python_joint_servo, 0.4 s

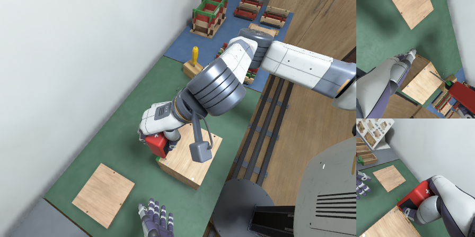R joints 83 14 -64 108 57 -93 61, 500 73 366, -1 8 -100, 92 40 2, 33, tips 27 24 124, 19 75 126, 3 69 125, -12 65 122, -28 67 110. L joints 27 81 -34 133 93 -44 130, 432 171 288, 19 -97 -15, -36 -21 91, 28, tips 55 -104 75, 26 -139 102, 5 -153 102, -18 -145 98, -40 -123 85. Torso joints 795. Base. Camera 376 175 773, 26 -40 -88, -87 -49 -3
right.servo_j([1.448, 0.252, -1.126, 1.881, 0.997, -1.632, 1.069])
right.gripper.move(0.033)
right.move_thumb(0.027, 0.024, 0.124)
right.move_index(0.019, 0.075, 0.126)
right.move_middle(0.003, 0.069, 0.125)
right.move_ring(-0.012, 0.065, 0.122)
right.move_little(-0.028, 0.067, 0.110)
left.servo_j([0.477, 1.410, -0.593, 2.325, 1.629, -0.773, 2.271])
left.gripper.move(0.028)
left.move_thumb(0.055, -0.104, 0.075)
left.move_index(0.026, -0.139, 0.102)
left.move_middle(0.005, -0.153, 0.102)
left.move_ring(-0.018, -0.145, 0.098)
left.move_little(-0.040, -0.123, 0.085)
torso.move(0.795)
base.move(0.000, 0.000, 0.000)

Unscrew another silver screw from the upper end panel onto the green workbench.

right.servo_j([1.440, 0.237, -1.136, 1.873, 0.978, -1.622, 1.077])
right.gripper.move(0.018)
right.move_thumb(0.024, 0.062, 0.108)
right.move_index(0.019, 0.048, 0.118)
right.move_middle(0.004, 0.058, 0.120)
right.move_little(-0.028, 0.067, 0.109)
left.servo_j([0.474, 1.415, -0.592, 2.326, 1.633, -0.768, 2.266])
left.gripper.move(0.027)
left.move_index(0.026, -0.140, 0.100)
